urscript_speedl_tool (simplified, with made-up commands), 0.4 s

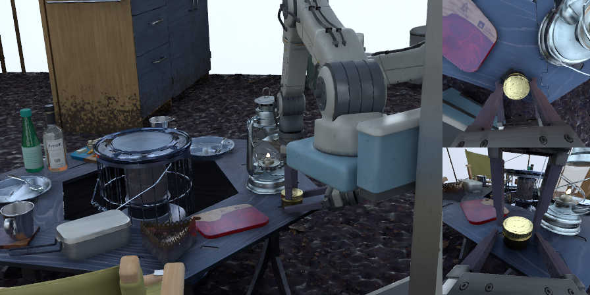R 163 681 1471, -91 28 29, 31 0 95, 80. L 159 646 1473, 0 100 0, 33 0 95, 57. Camera 980, -2 33 94, 100 5 0

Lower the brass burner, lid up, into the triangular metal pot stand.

right: speedl(in_tool([-0.005, 0.003, -0.065, 0.00, 0.00, 0.00]), a=5)
right: rq_move(0)
left: speedl(in_tool([0.005, -0.012, -0.088, 0.00, 0.00, -0.03]), a=5)
left: rq_move(106)
